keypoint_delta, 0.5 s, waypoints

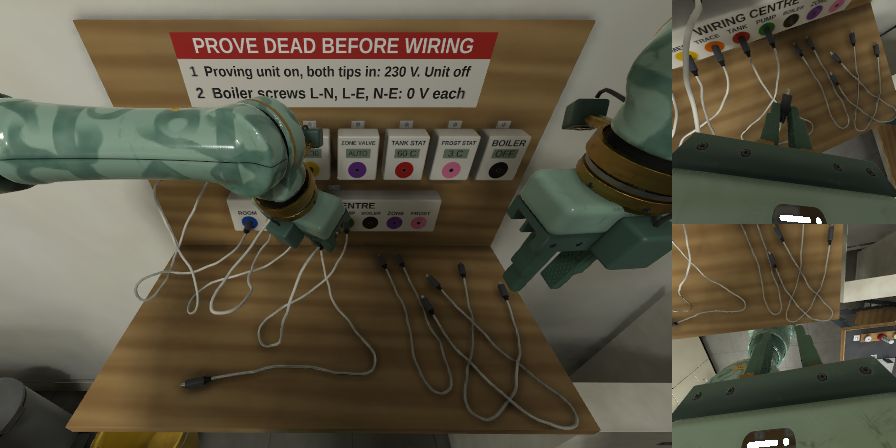R 205 227 195, -2 99 14, 100 1 8, 32. L -19 295 323, 27 89 36, 83 -2 -56, 12. Base. Head 0 39. Camera 592, 0 63 78, 100 0 0

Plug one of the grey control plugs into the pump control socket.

R500500500500500499500500499 L421454531449501533463500504 B500500500 E501500
